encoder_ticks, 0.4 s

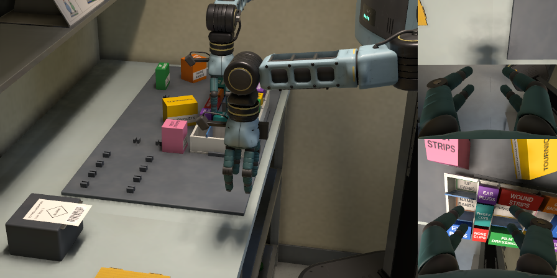R joints 74 45 -84 105 -102 87 -11, 457 -158 112, 0 1 -100, -33 -94 -1, 75, tips 19 -47 132, 19 45 132, -19 45 132, -19 -45 132. L joints 89 43 -98 76 -89 82 -87, 559 260 135, 0 0 -100, -51 -86 0, 49, tips 19 33 131, 19 -32 131, -19 -32 131, -19 32 131. Torso joints 682. Base. Camera 992 1365 810, -28 -85 -45, -95 31 0
2885,2556,1093,3238,885,3037,1919,75,19,-47,132,19,45,132,-19,45,132,-19,-45,132,3057,2534,938,2916,1034,2976,1055,49,19,33,131,19,-32,131,-19,-32,131,-19,32,131,682,0,0,2048

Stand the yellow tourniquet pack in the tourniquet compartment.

2925,2596,1066,3159,917,3017,1289,92,19,-54,131,19,54,131,-19,55,131,-19,-54,131,3056,2534,938,2916,1033,2975,1055,49,19,32,131,19,-33,131,-19,-32,131,-19,32,131,683,0,0,2048
